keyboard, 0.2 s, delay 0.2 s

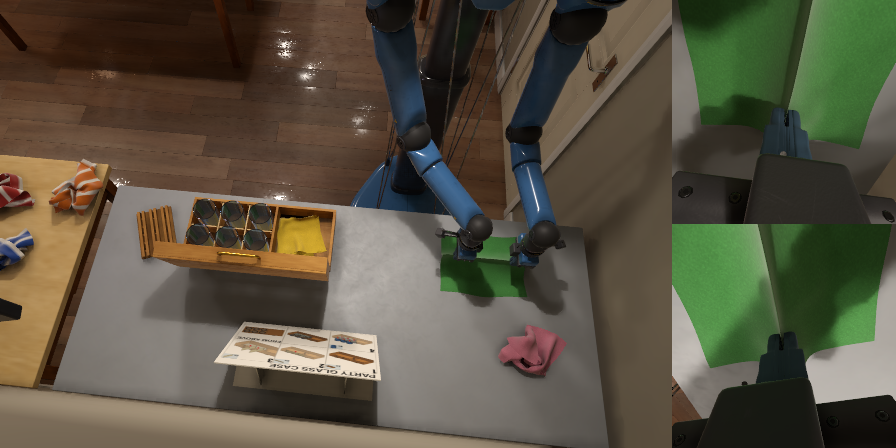R 396 1377 470, 0 100 -1, -10 -1 -99, 2. L 577 1376 450, 0 100 -2, 10 2 99, 2. Base. Camera 2255, 0 92 39, 100 0 0

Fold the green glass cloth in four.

R> a7 r15 s2 k1 x2 L> a6 r15 s2 k1 x2
